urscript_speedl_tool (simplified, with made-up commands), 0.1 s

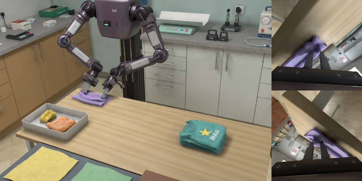R -411 957 1804, -41 50 -77, 82 57 -7, 18. L -267 956 1701, -41 50 -76, 40 -66 -64, 18. Base. Camera 985, -2 47 88, 100 5 0

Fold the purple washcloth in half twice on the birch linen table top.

right: speedl(in_tool([-0.008, 0.041, -0.041, -0.14, 0.08, 0.09]), a=5)
right: rq_move(214)
left: speedl(in_tool([0.004, 0.002, -0.026, 0.00, 0.00, 0.00]), a=5)
left: rq_move(213)
set_base([0.000, 0.000, 0.00])
